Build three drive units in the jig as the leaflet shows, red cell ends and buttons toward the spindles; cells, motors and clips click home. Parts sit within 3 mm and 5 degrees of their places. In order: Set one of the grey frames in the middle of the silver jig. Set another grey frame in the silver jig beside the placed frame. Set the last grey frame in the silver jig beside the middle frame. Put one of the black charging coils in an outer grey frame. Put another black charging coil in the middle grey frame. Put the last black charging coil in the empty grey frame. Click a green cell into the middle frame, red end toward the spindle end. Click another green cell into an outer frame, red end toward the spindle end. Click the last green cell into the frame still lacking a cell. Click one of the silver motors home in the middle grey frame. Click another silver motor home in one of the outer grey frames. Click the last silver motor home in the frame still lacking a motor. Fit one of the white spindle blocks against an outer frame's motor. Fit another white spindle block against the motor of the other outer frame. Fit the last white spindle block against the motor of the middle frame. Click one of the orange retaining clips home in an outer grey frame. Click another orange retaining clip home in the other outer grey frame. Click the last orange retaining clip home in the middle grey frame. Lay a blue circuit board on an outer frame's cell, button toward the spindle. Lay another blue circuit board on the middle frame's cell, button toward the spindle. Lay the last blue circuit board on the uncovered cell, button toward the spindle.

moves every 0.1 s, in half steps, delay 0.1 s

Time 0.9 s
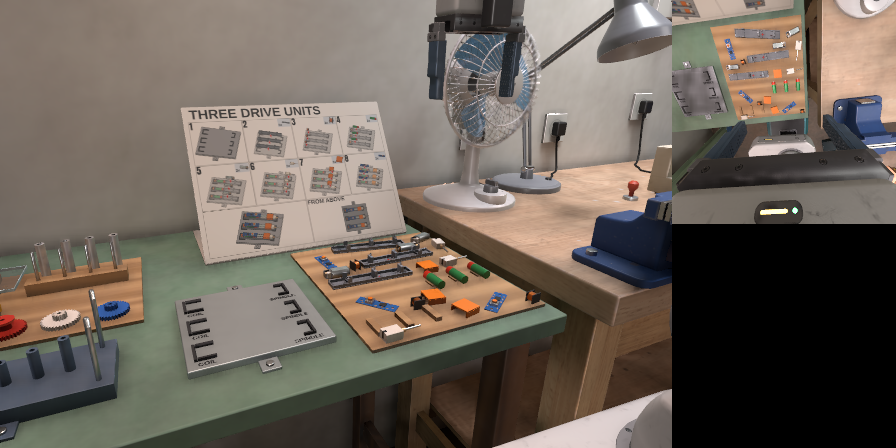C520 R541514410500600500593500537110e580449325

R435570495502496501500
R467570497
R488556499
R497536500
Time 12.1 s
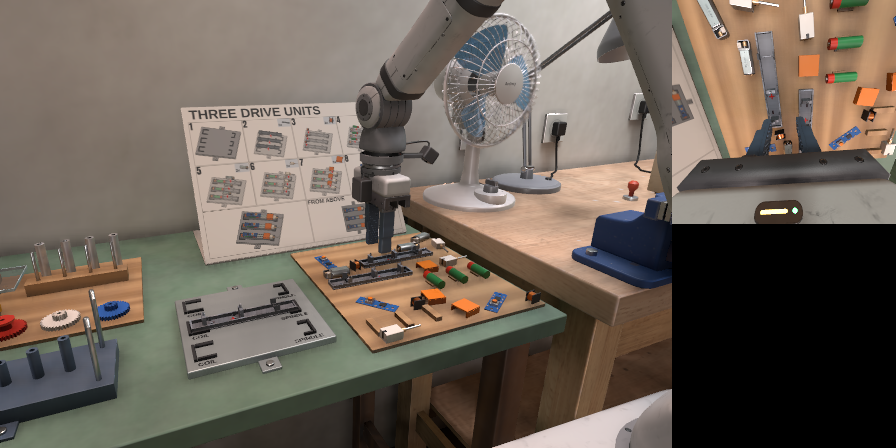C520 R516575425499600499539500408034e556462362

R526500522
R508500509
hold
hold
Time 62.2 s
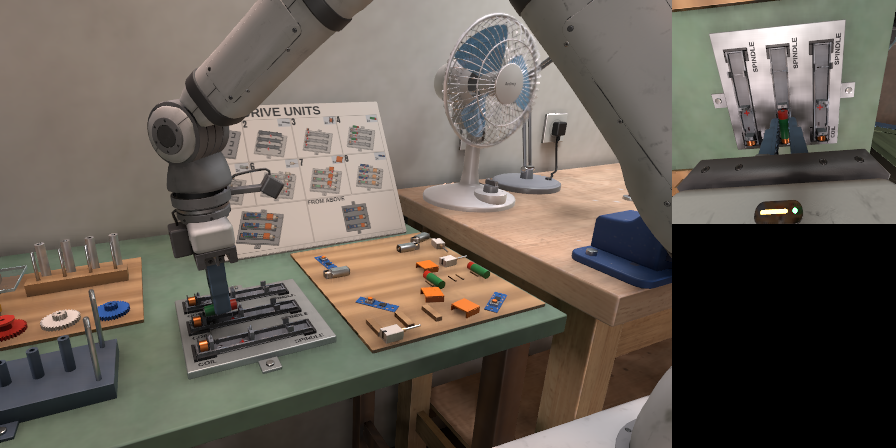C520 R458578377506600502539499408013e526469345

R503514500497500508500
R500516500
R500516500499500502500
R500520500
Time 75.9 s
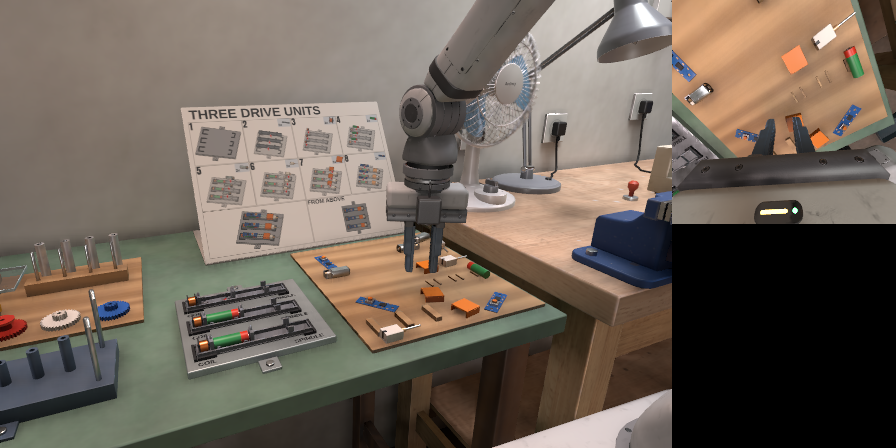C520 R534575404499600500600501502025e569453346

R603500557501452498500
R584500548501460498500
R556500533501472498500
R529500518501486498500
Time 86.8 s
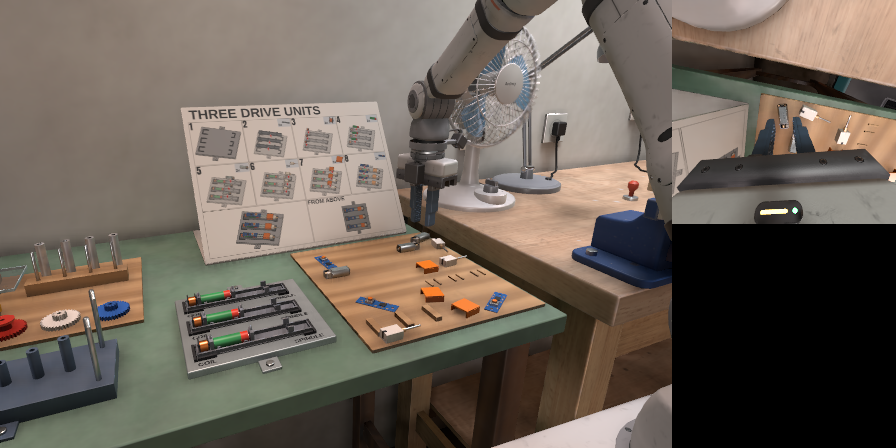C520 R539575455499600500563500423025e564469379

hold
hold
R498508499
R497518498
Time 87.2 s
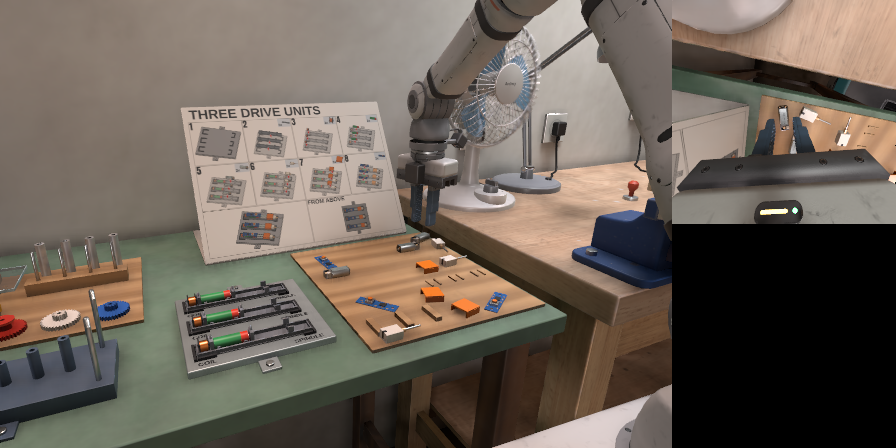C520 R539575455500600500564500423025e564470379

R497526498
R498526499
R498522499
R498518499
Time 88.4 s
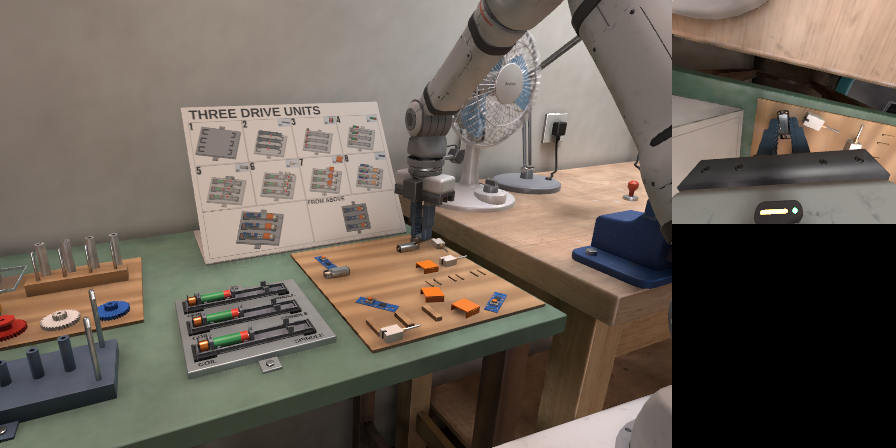C520 R539583455500600500564500423016e562472382

hold
R501494498
R501484498
R500468497
R492458494500494500500
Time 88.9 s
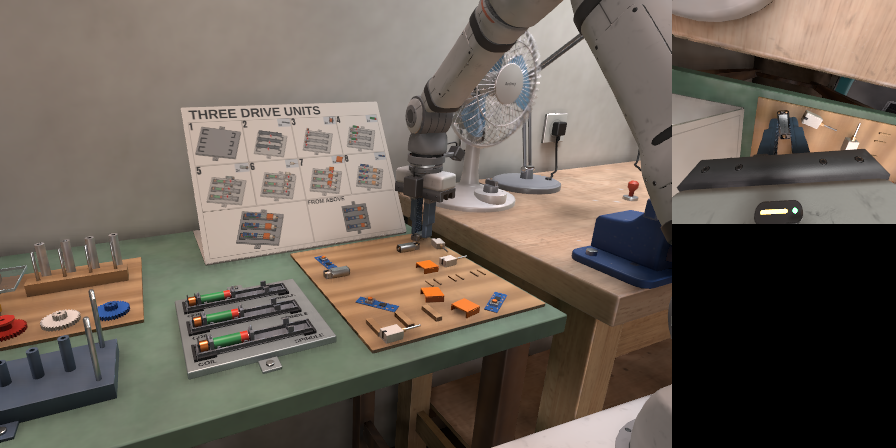C520 R539581455500600500564500423016e563471381

R479464478500476500500
R462476461498456499500
R443488440498434499500
R426494425498416499500
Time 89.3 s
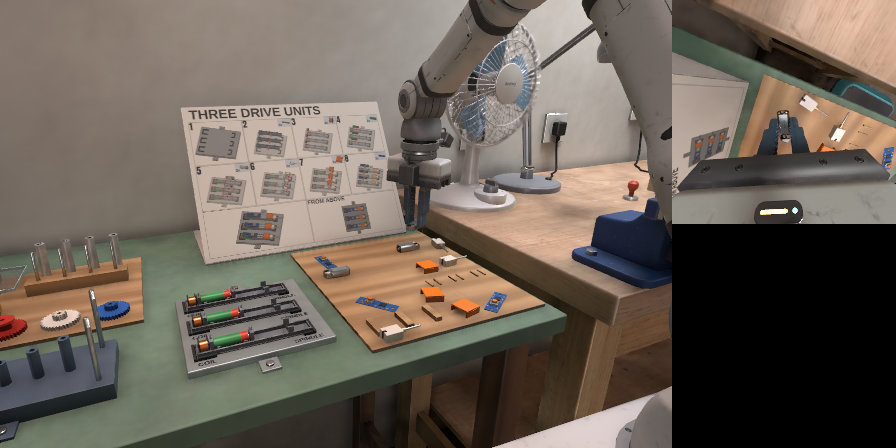C520 R533574449500600500580500440016e562468376

R418498416498406499500
R416500412498402499500
R416500412498402499500
R416500412497402498500
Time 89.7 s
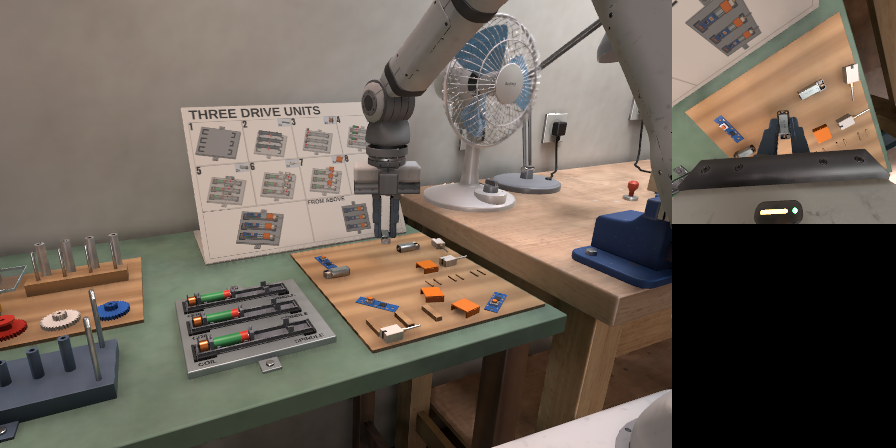C520 R514574429501600501599498514016e554463364

R416500412497402498500
R415500414497402498500
R416500412496402499500
R415498414496402499500
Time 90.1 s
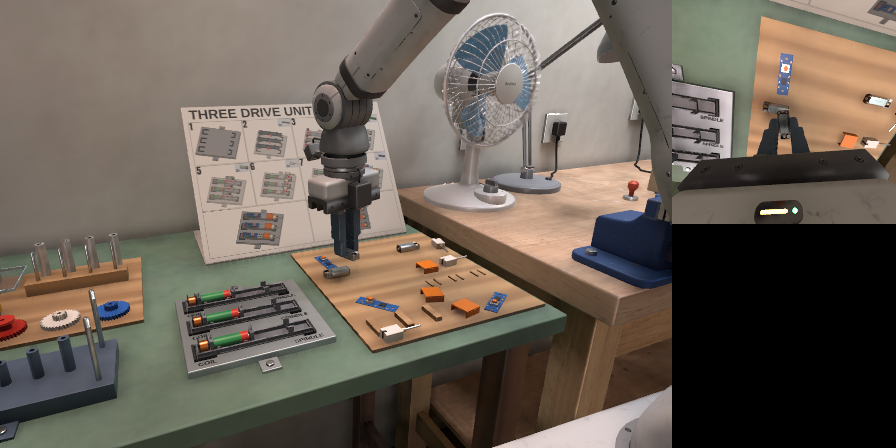C520 R498574412503600501571497570016e549462357

R415498414497402498500
R415500414497402498500
R418500416497406498500
R426500422496412499500
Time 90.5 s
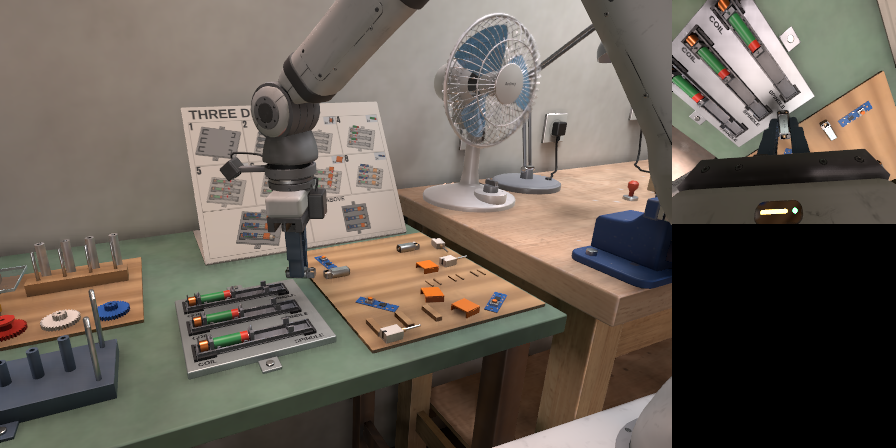C520 R480574394504600501507498600016e542462350

R443502440496432499500
R462506461496454499500
R479508481498476499500
R492508494500492500500
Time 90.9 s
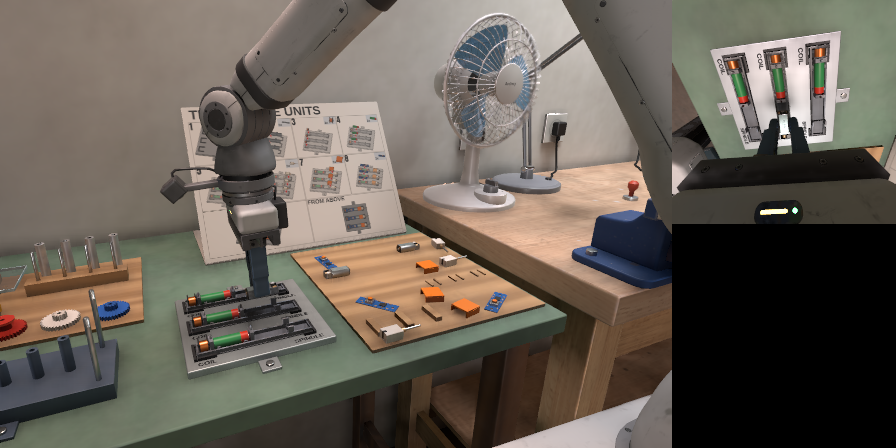C520 R469575382505600501462501592016e534464346

hold
hold
R500500500
hold
hold
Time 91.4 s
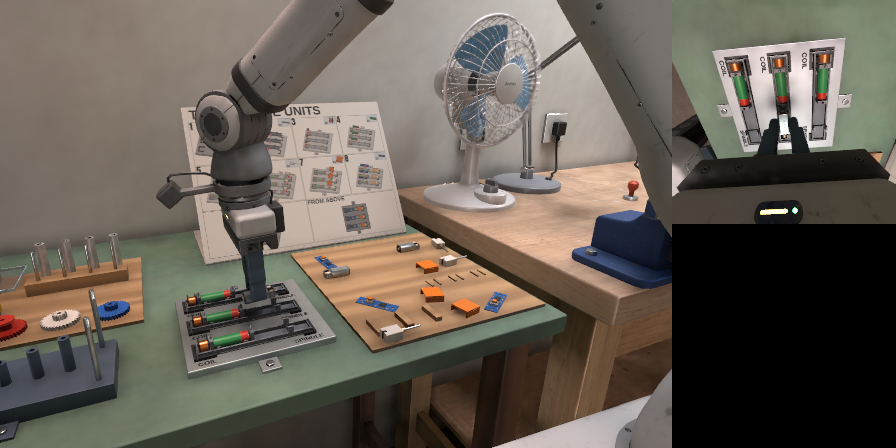C520 R469576382505600501461501592016e534465346

R500506500
R502512501502498501500
R502514501
R500514500
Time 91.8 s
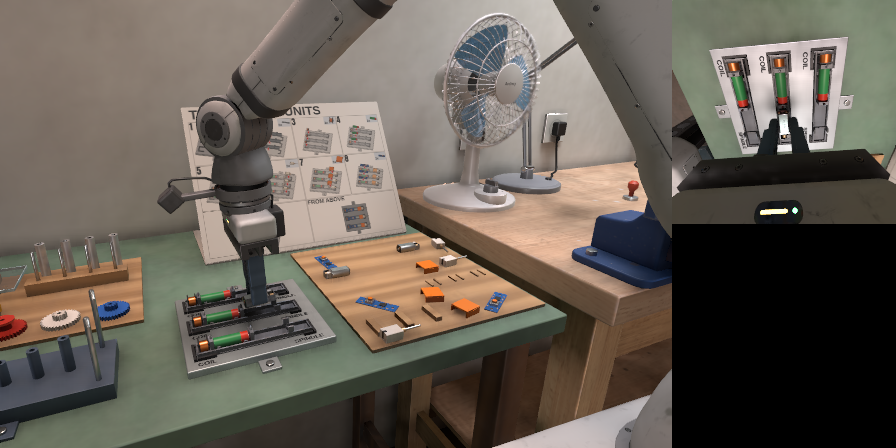C520 R469578382504600502461500592016e533465346

R500512500
R500510500
R498506499
R498504499499500502500
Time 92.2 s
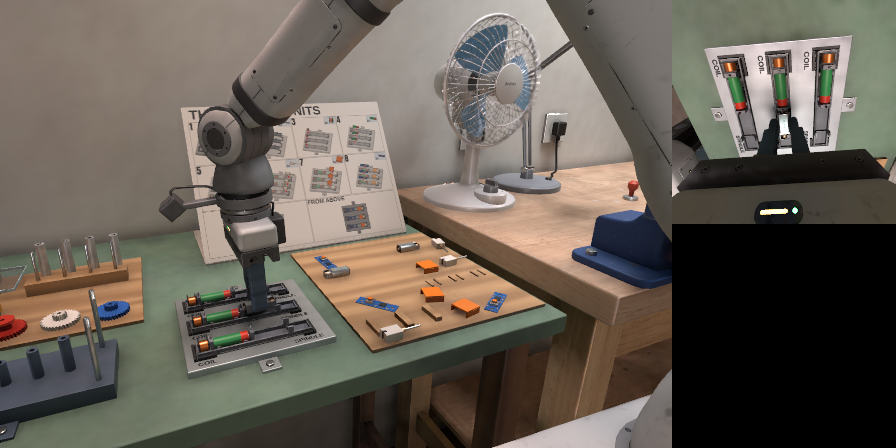C520 R469580382504600502461500592016e532466347

R498506499496500505500
R500512500495500509500
R502520501
R503526500
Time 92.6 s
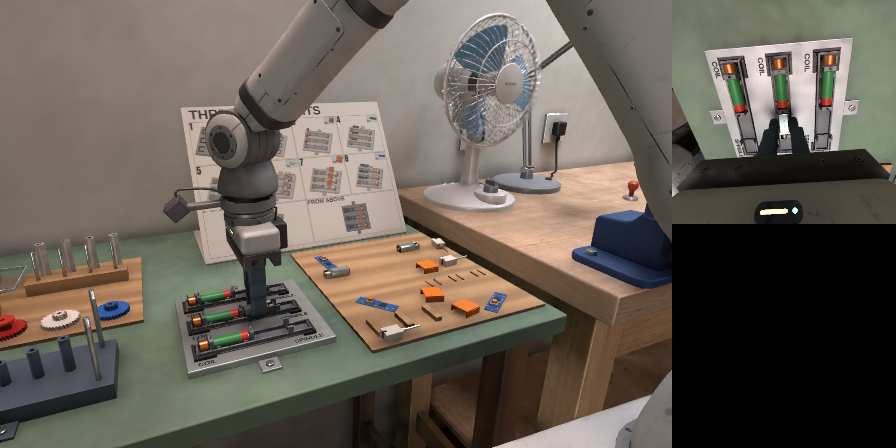C520 R469581382499600500461500592016e533466347

R503528500
R503522500498500499500
R503508500
R503494500
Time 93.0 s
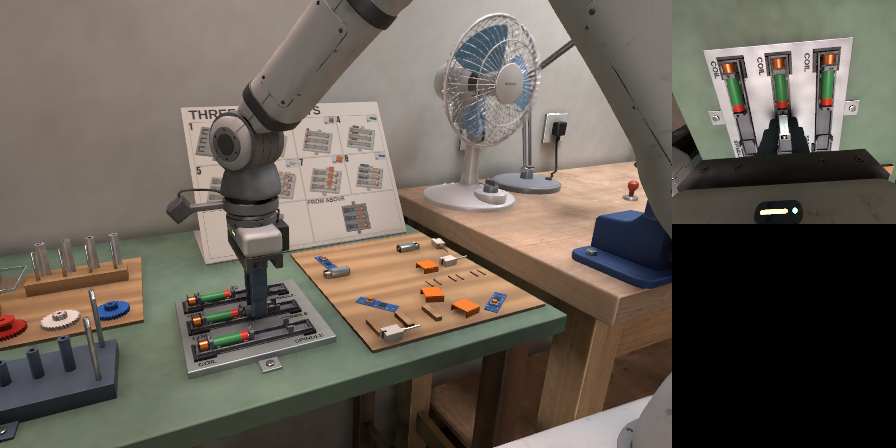C520 R469582382499600500461500592016e533466348

R503492500
R500492500
hold
hold
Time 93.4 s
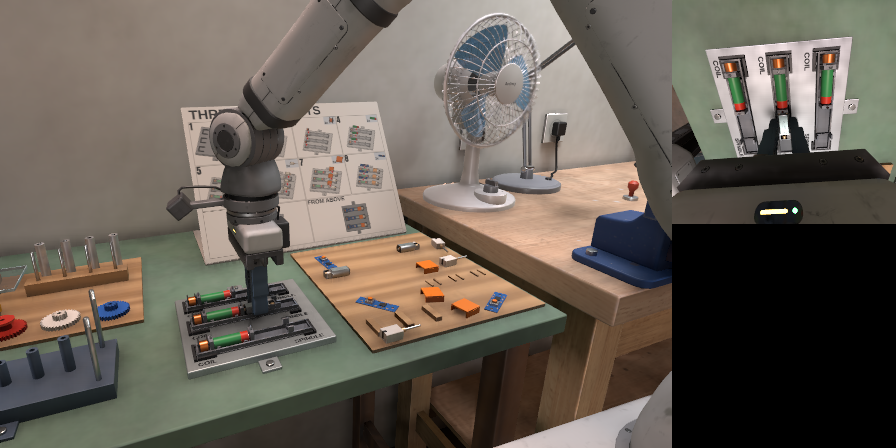C520 R469581382499600499461500592016e534465347

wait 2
R498502499
R498504499
R500506500500500500512
R500504500
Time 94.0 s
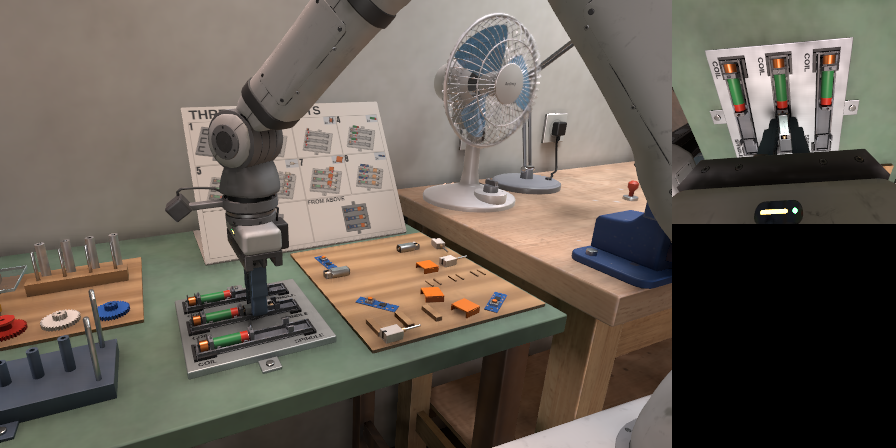C520 R469582382500600499461501592016e533466347

R500502500
hold
hold
hold
R500492500
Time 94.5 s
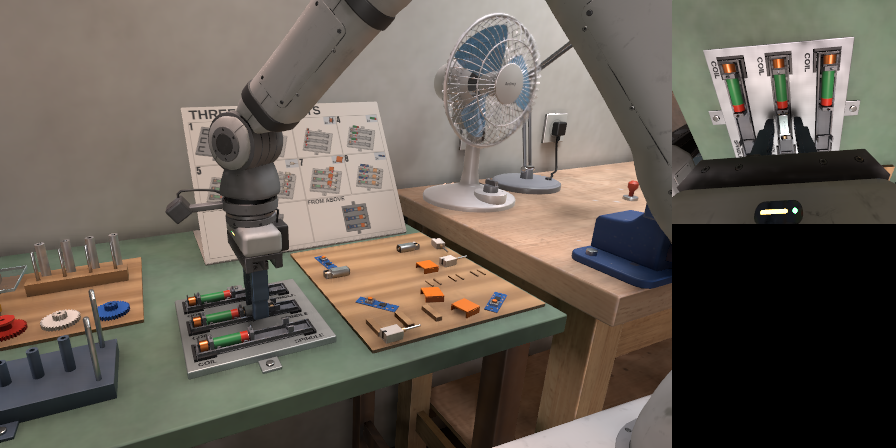C520 R469582382500600499461501592028e533466348

R502482501
R505470504
R513466513
R536474535
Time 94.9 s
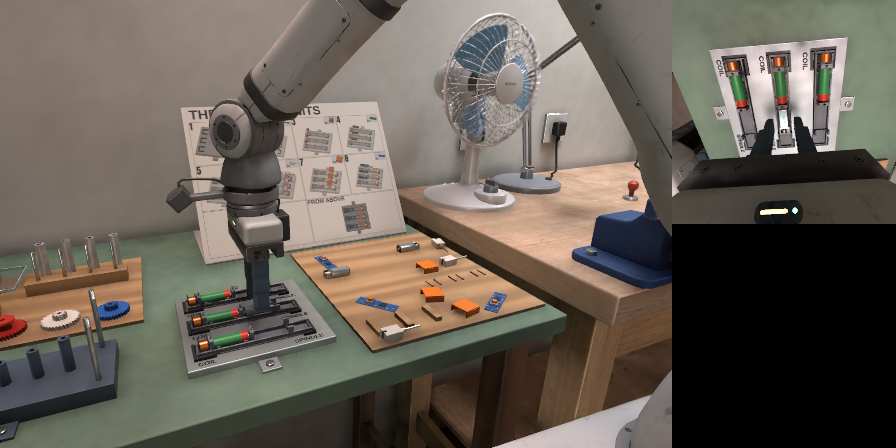C520 R469578383499600499461500592028e535465347

R562490558500502500500
R583498579
R596500592
R601498598501500498500
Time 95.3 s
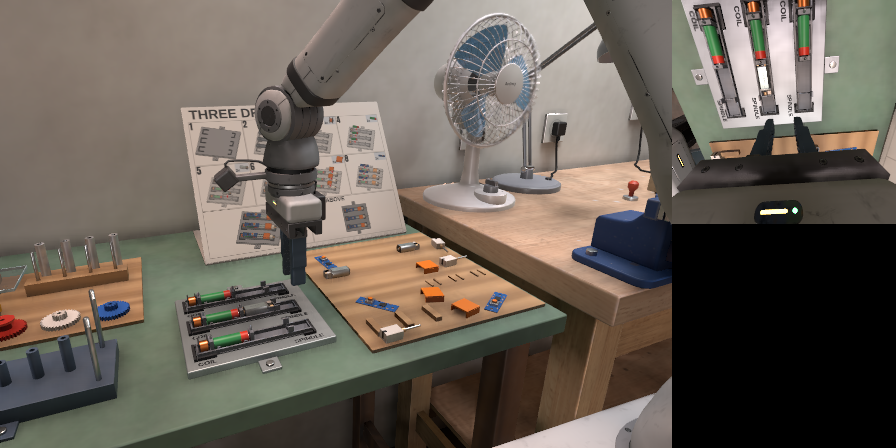C520 R486575399499600499461500592028e544462352

R602500600
R602500600
R601500601501502498500
R601498601
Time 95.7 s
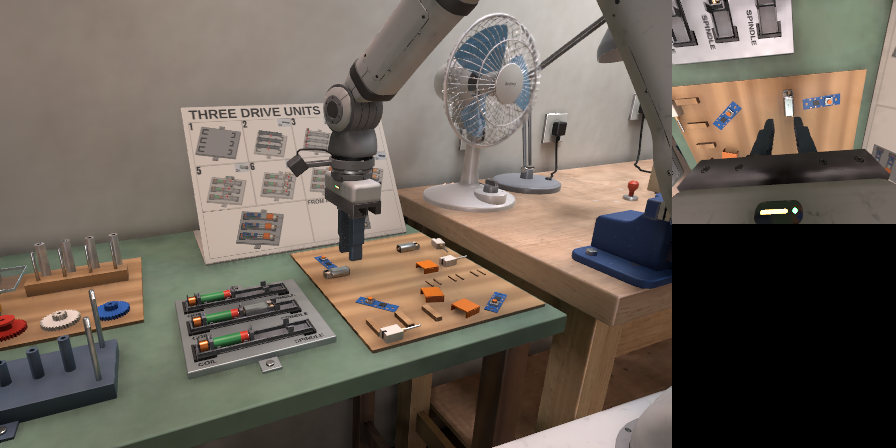C520 R504575418499600499462500592028e551462358

R601500598
R593500589
R578500576
R550500549
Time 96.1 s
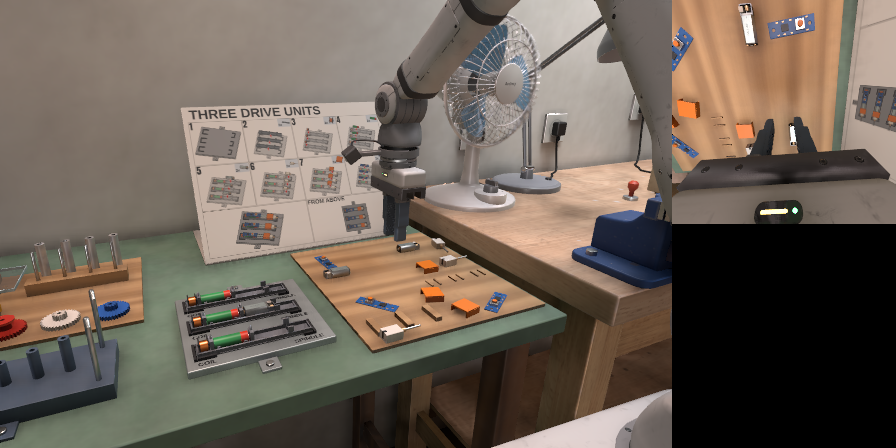C520 R524575437499600499462500593028e558464367

R526500525
R510500510
R502500504
hold
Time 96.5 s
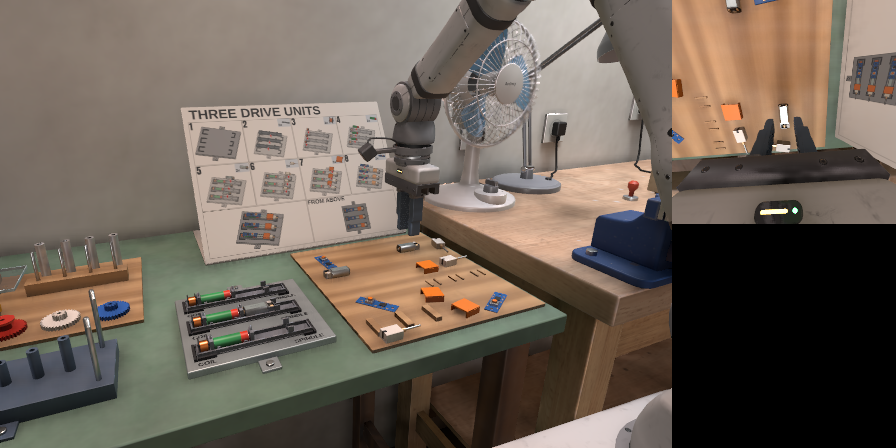C520 R530575443500600500462500593028e560465371

hold
R500508497
R501518498
R500526500
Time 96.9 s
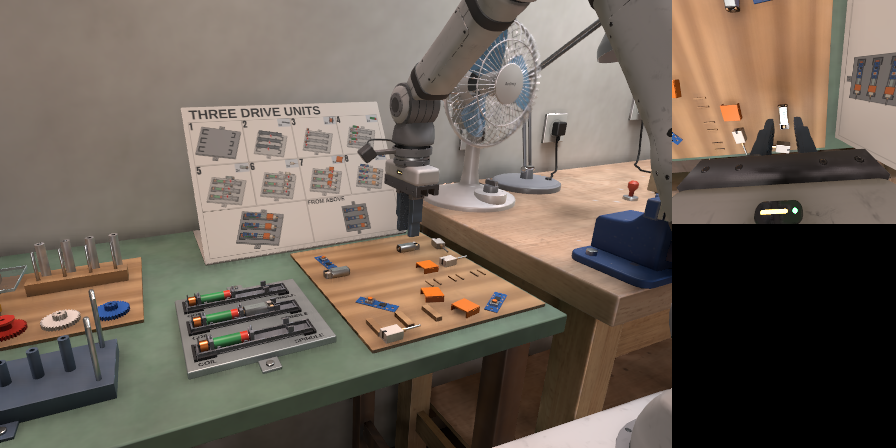C520 R530576442500600500462500593028e560466371

R500526500
R498522499
R498518499
R500512500
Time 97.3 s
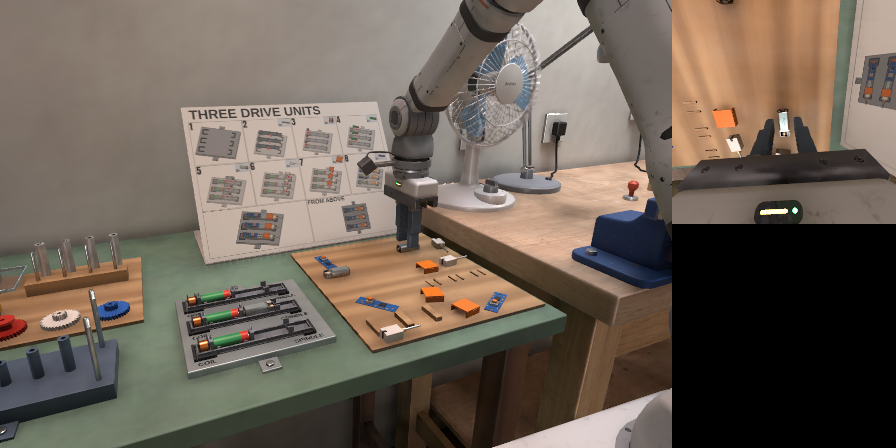C520 R530582442500600500462500593028e559467374

R500508500
hold
hold
R500498500500502500472
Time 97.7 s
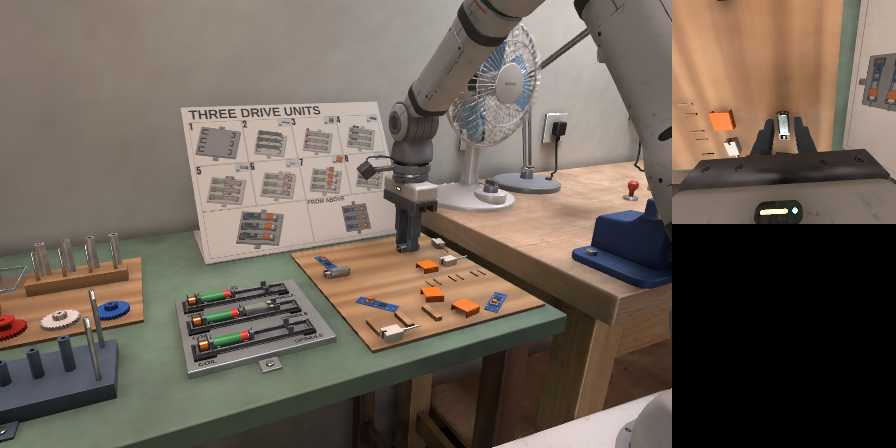C520 R529583443500600500462500593028e559468375

hold
hold
hold
hold
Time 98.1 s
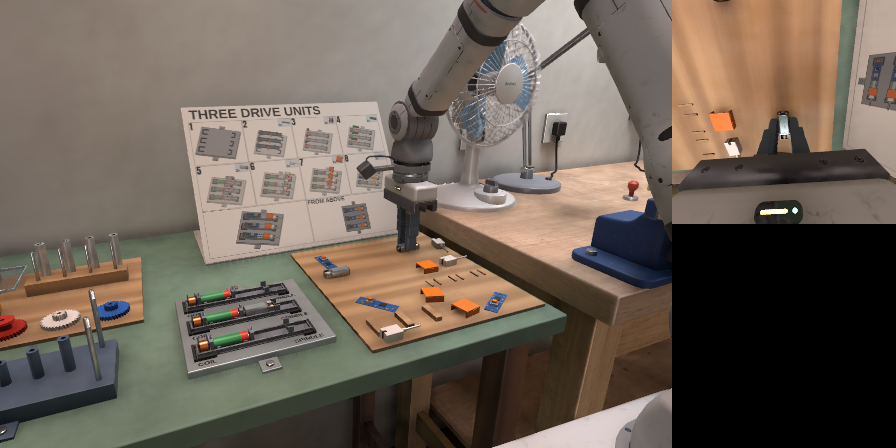C520 R529583443500600500463500593016e559468375

hold
R501494498
R501486498
R498470499
R492458497
R473462482
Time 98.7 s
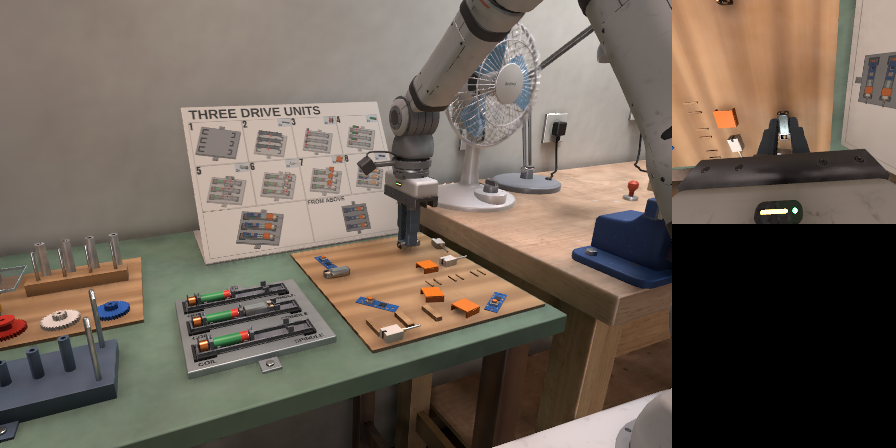C520 R529579442500600500463500593016e560466372

R453474466
R426488448501498498500
R406496435
R395500426500500497500
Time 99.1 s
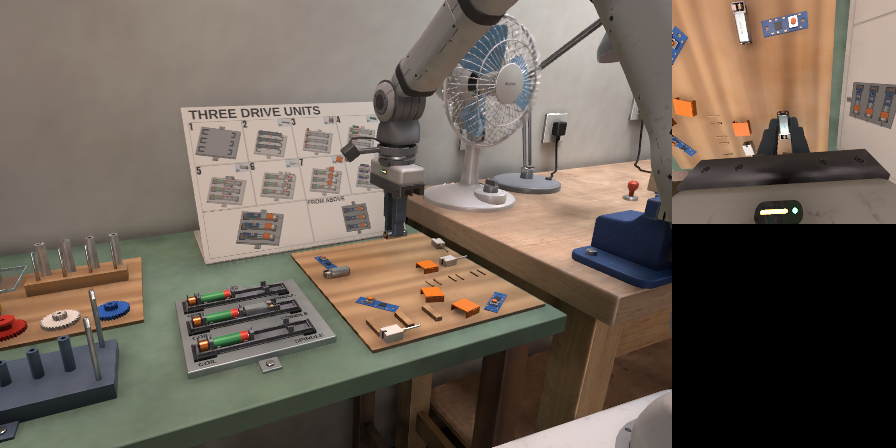C520 R520574436500600500463500593016e557464367

R394500425500500497500
R392500427
R391500425500500500500
R392500424501500498500
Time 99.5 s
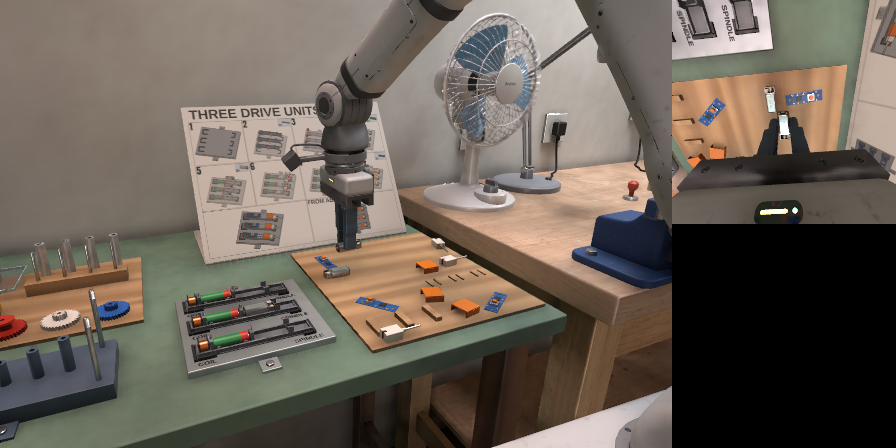C520 R498574420502600501462500593016e547464361

R394498425501498498500
R397500428
R405502434498500499500
R425504450
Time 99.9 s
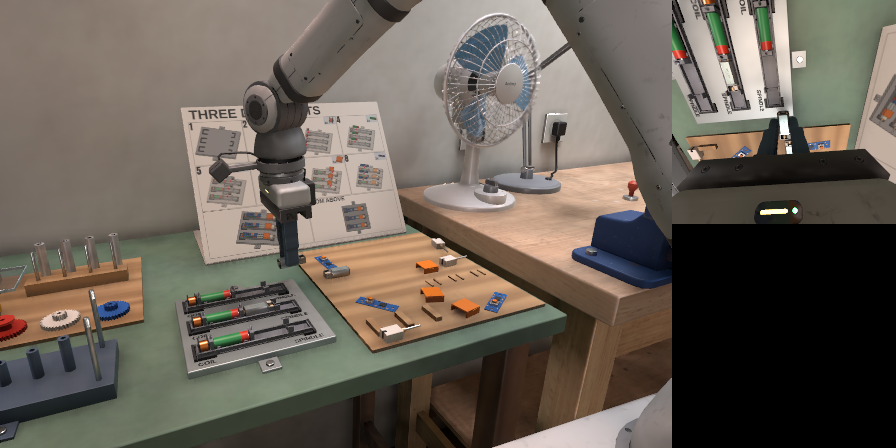C520 R473574402504600502462500592016e533468354

R450506466500500500500
R475506483
R491506493
R498504499
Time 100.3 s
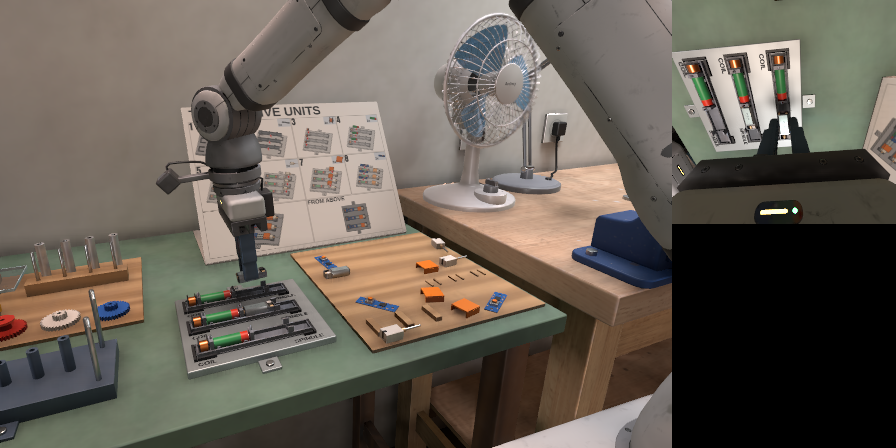C520 R463575396505600502462500592016e529470353

hold
hold
hold
R502506501
R500512500
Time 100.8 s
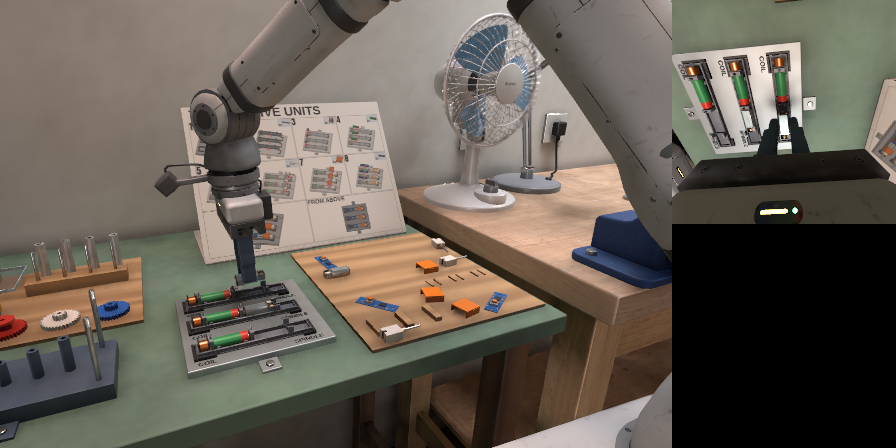C520 R463576396505600502462500592016e529470353

R500516500
R500514500
R500512500
R500510500
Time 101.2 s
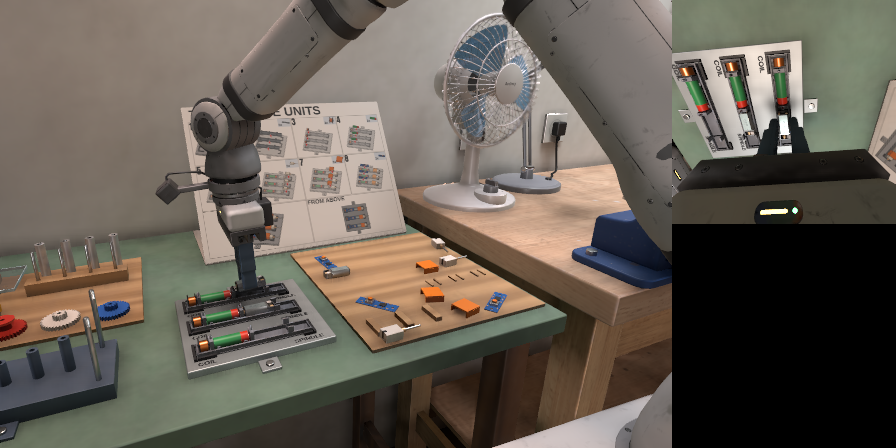C520 R463579396505600502462500592016e528471354

R498506499
R498504499
R498506499498498506500
R500512500497498510500
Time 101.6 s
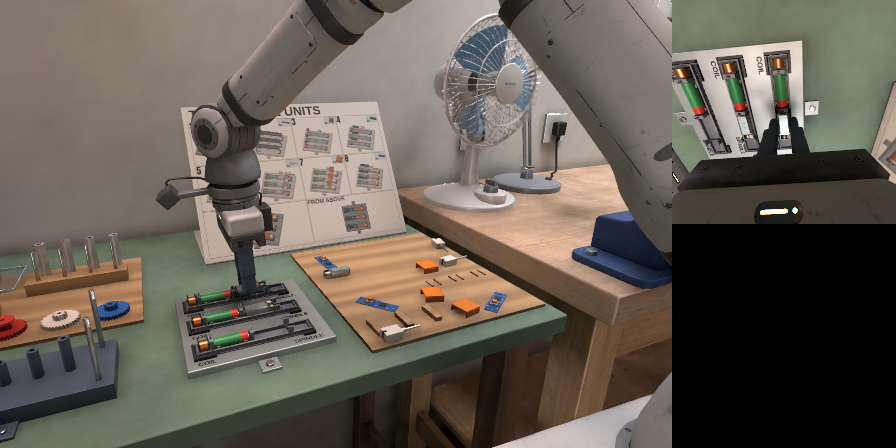C520 R463580395505600502462500592016e527472354

R502518501497500508500
R502526501
R502528501
R502522501
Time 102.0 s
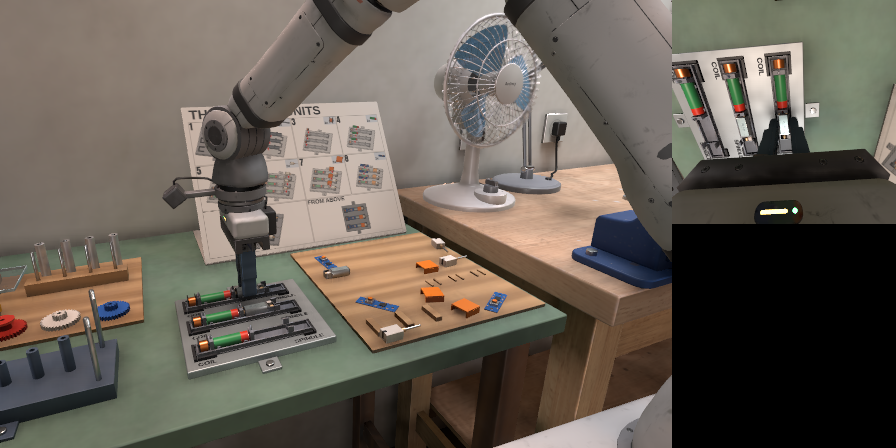C520 R463582395499600500461500592016e528471355

R502508501
R502496501
R502492501
hold
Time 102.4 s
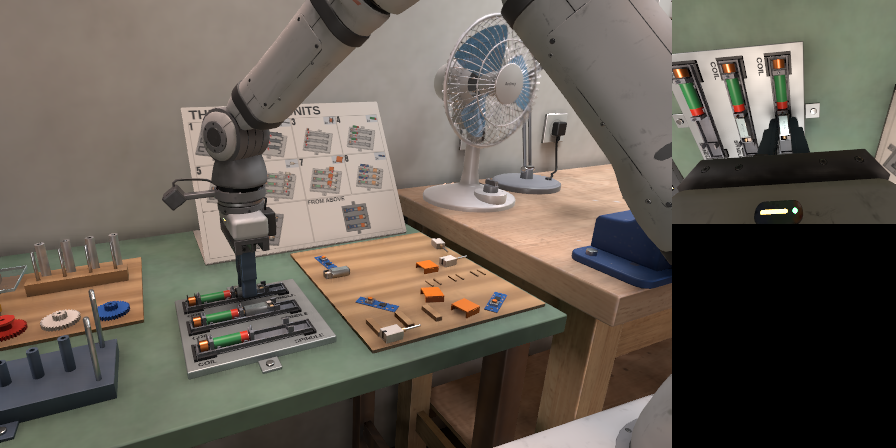C520 R463582396500600499461501592016e528471355

hold
hold
R501500498
R500502497
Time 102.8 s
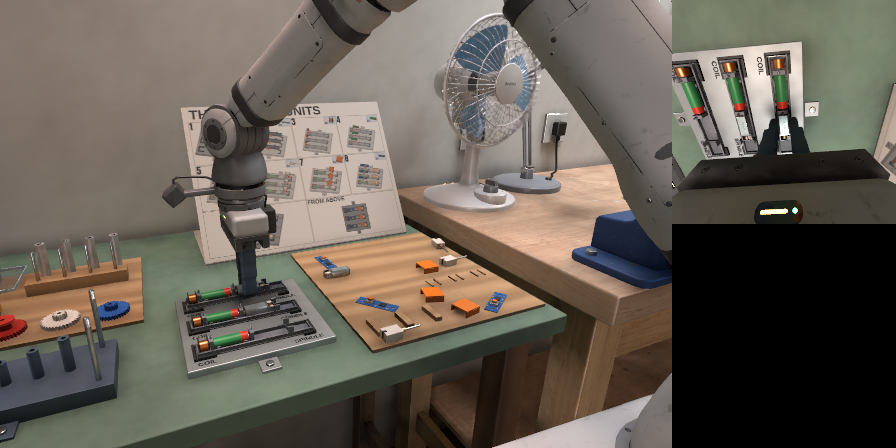C520 R463581396500600500461500592016e529471355

R500504497
R500506500500500500512
hold
hold
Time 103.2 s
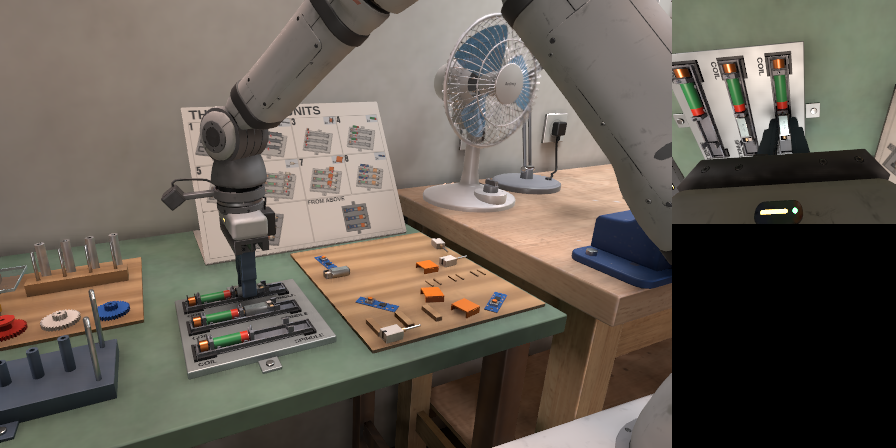C520 R463582395500600500461500592018e528471355

hold
hold
R500500500
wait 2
R500492500
R500484500
R506472502
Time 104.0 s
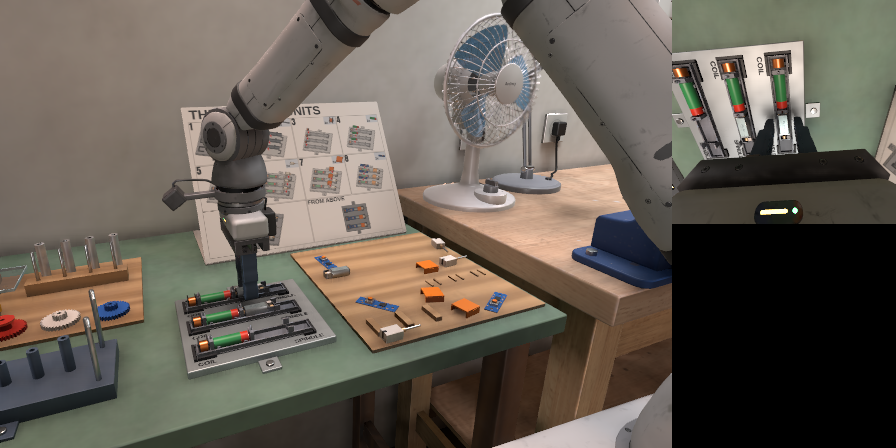C520 R463582395500600500461500592028e528471355

R514466508
R540472523
R568488540500502500500
R594496558
